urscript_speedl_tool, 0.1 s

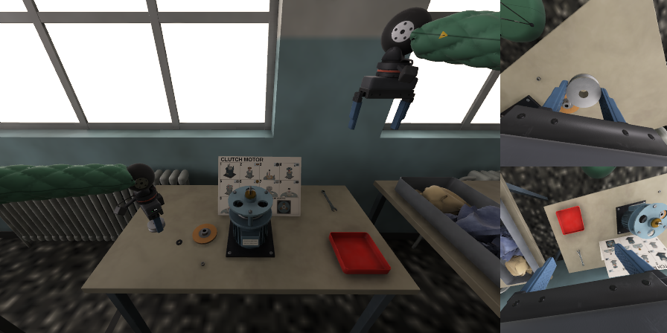R 344 165 511, 0 100 0, -100 0 0, 110. L -349 540 495, 0 100 0, -70 0 72, 57. Base. Head 0 30. Camera 708, 0 51 86, 100 0 0

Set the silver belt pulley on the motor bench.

speedl(in_tool([0.000, 0.004, -0.002, 0.00, 0.00, 0.00]), a=5) # right
rq_move(0) # right
speedl(in_tool([0.053, 0.043, 0.260, 0.01, 0.01, -0.14]), a=5) # left
rq_move(145) # left
set_base([0.000, 0.000, 0.00])
set_head([0.00, 0.00])
